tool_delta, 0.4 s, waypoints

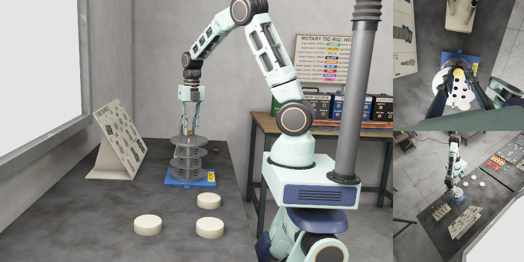R -15 320 1368, 0 100 0, 92 0 38, 28. Base. Camera 1360, 1 23 97, 100 -4 0

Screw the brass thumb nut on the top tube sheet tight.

R500500500501500598472 B500500500
